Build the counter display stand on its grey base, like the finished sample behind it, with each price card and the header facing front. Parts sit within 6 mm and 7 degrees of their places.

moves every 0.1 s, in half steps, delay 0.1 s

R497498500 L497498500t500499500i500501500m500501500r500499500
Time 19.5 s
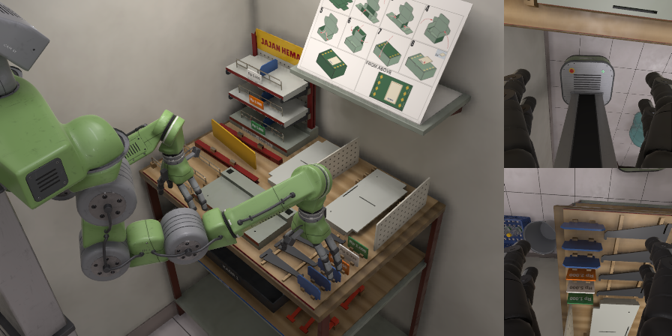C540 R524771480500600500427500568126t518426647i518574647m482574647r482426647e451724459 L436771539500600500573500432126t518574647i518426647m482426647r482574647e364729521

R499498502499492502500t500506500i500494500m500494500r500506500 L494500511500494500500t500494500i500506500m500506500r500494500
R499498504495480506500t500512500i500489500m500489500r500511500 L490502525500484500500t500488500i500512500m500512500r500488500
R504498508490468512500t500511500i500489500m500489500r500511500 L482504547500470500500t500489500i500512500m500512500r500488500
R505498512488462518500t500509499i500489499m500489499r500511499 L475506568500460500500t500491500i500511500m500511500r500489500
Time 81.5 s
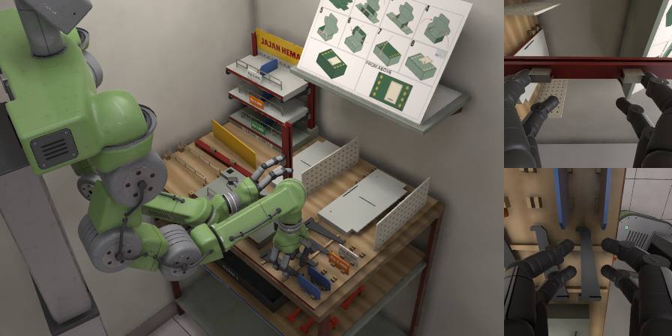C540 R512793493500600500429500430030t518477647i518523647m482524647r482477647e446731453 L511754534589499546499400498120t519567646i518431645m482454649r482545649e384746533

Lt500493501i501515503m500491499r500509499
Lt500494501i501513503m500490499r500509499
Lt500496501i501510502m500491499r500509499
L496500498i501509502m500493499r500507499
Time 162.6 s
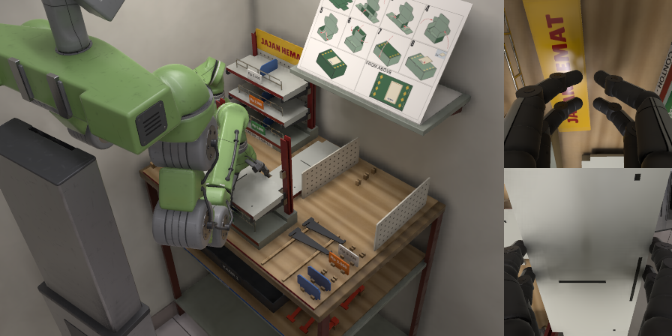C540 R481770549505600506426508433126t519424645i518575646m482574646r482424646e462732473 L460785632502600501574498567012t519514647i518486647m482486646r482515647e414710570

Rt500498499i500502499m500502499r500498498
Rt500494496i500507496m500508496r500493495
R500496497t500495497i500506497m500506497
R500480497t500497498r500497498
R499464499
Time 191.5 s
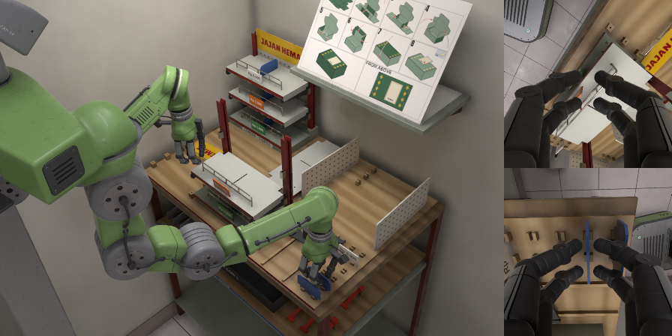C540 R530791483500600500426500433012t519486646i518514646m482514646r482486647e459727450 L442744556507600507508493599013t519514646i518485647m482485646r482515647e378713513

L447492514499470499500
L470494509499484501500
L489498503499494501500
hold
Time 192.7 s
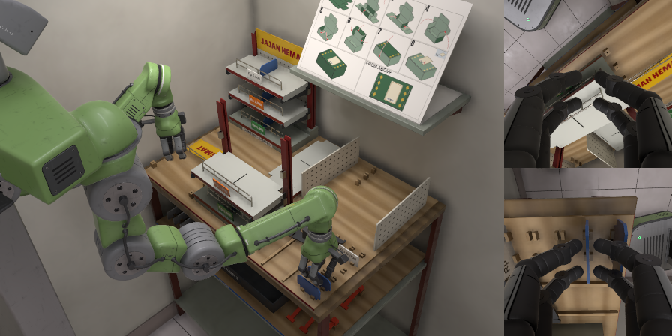C540 R529791482500600500426500433012t519486646i518514646m482514646r482486647e459727450 L435743558506600506494494600013t519514646i518485647m482485646r482515647e375713512

hold
Rt500504501i500496501m500495500r500505500
hold
Rt500504500i500496500m500495500r500505500
Rt500506500i500494500m500495500r500506500
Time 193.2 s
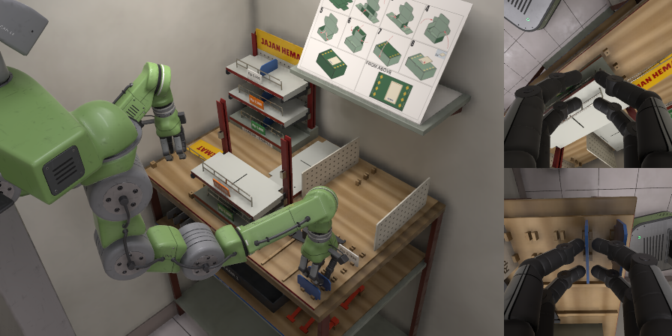C540 R529791482500600500426500433004t519490647i518511647m482509647r482491647e459727450 L435743558506600506494494600013t519514646i518485647m482485646r482515647e375713512

Rt500506500i500494500m500495500r500506500
Ri500494500m500498500r500502500
Rt500505497i500491496m500491496r500509496
Rt500515491i500477487m500477487r500523487
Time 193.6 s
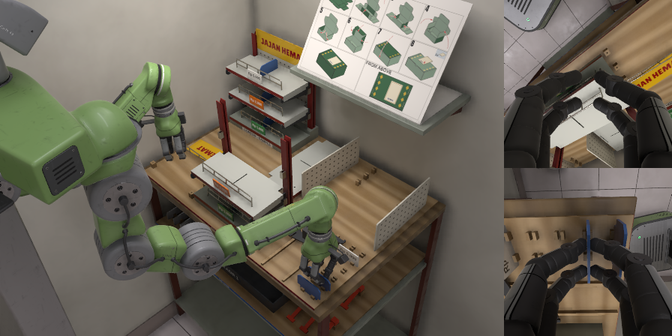C540 R529791482500600500426500433000t519493647i518508647m482508647r482493647e459727450 L435743558506600506494494600013t519514646i518485647m482485646r482515647e375713512

Rt500524484i500466476m500466477r500534476
Rt500526484i500465475m500464475r500536475
R499488499t500525484
R499472499
R497468500
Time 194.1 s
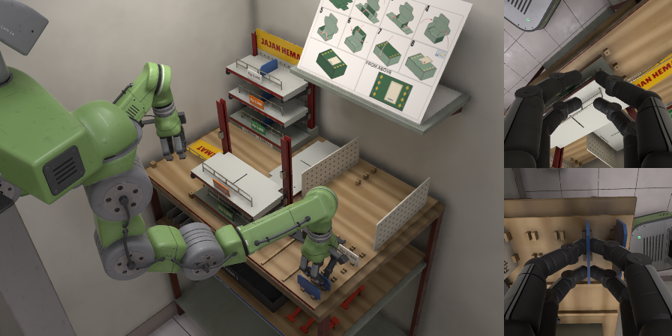C540 R530789482500600500426500433000t519494646i518507646m482507646r482494646e459727450 L435743558506600506494494600013t519514646i518485647m482485646r482515647e375713512

R497480500
hold
hold
hold
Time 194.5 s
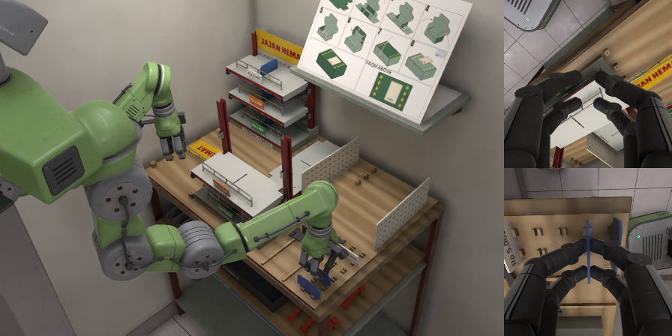C540 R530786482500600500426500433000t519494646i518507646m482507646r482494646e459726450 L435743558506600506494494600013t519514646i518485647m482485646r482515647e375713512

hold
R491466505500492500500
R485434517499482499500
R472414537497468497500
R458416554497458497500
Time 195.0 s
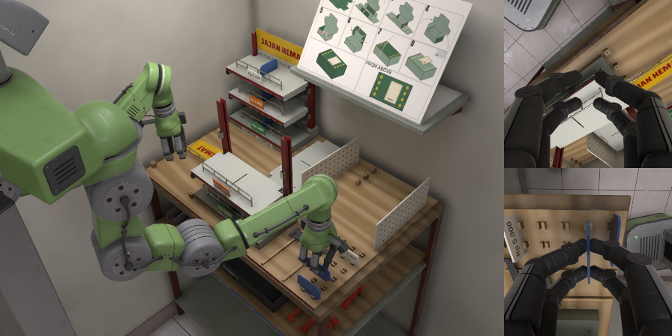C540 R527776486501600499435500424000t519494646i518507646m482507646r482494646e458722451 L435743558506600506494494600013t519514646i518485647m482485646r482515647e375713512

R446416568499454496500
R440422573500454497500
R436428575500454497500
R434434576502452496500
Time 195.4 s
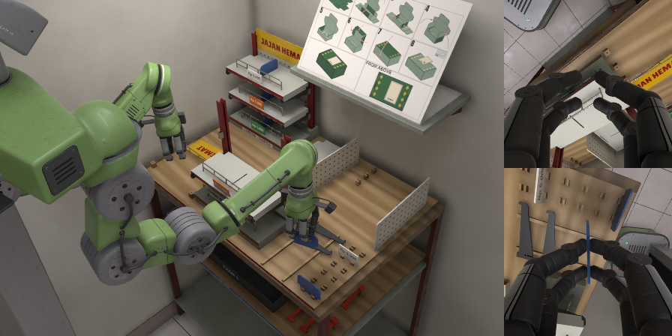C540 R517762499504600500459501409000t519494646i518507646m482507646r482494646e454716455 L435743558506600506494494600013t519514646i518485647m482485646r482515647e375713512

R431438579502448496500
R431444582502446496500
R433454586499446496500
R435462592499446496500
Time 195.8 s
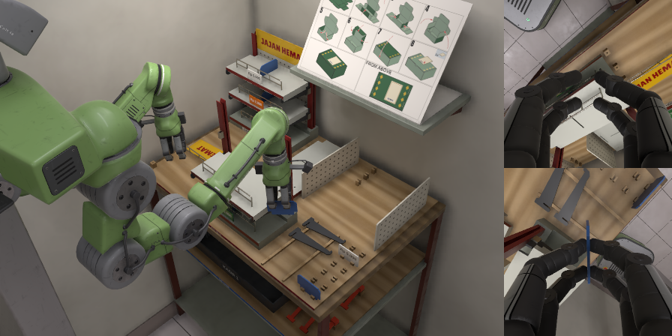C540 R504750516508600502495503400000t519495646i518507646m482507646r482494646e450710460 L435743558506600506494494600013t519514646i518485647m482485646r482515647e375713512

R435472597499446496500
R435480597500446497500
R434492599500448497500
R434500596499450499500
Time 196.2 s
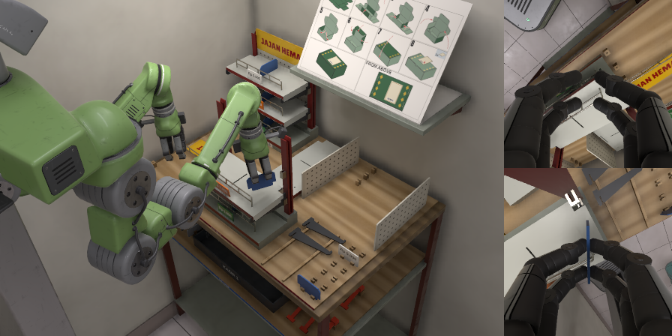C540 R489745539510599504538500408000t519495646i518507646m482507646r482494646e449705471 L435743558506600506494494600013t519514646i518485647m482485646r482515647e375713512

R437520587494452503500
R444536572494456506500
R462548547497468506500
R480550522500480503500
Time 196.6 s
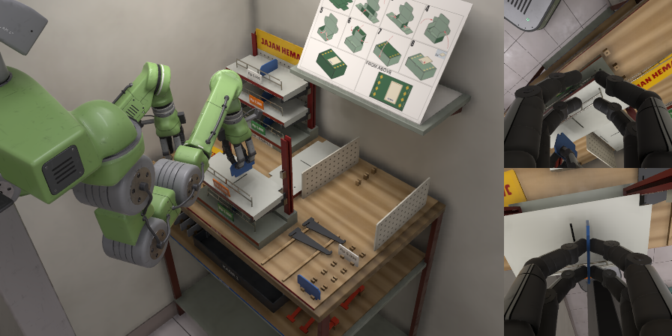C540 R477751554506600502564497423000t519495646i518507646m482507646r482494646e447704482 L435743558506600506494494600013t519514646i518485647m482485646r482515647e375713512

R493536504501490501500
hold
hold
hold
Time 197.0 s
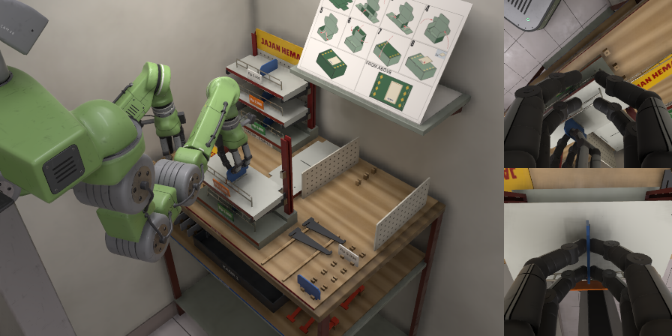C540 R477756555506600502568498426000t519495646i518507646m482507646r482494646e447706482 L435743558506600506494494600013t519514646i518485647m482485646r482515647e374713512

Rt500524485i500465475r500534477
hold
R501500499
R501500499
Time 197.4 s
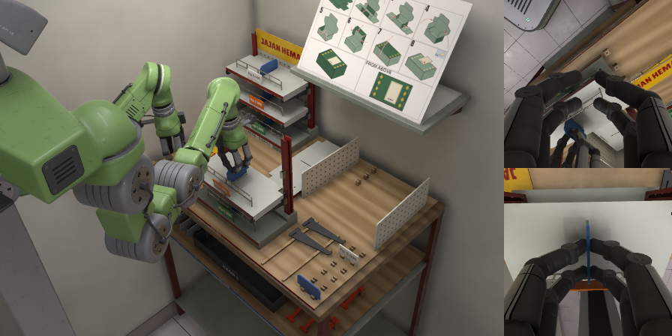C540 R477756555506600502567498426000t519494646i518507646m482507646r482494646e447706482 L435743558506600506494494600013t519514646i518485647m482485646r482515647e375713512

hold
hold
R500502497
R502506496
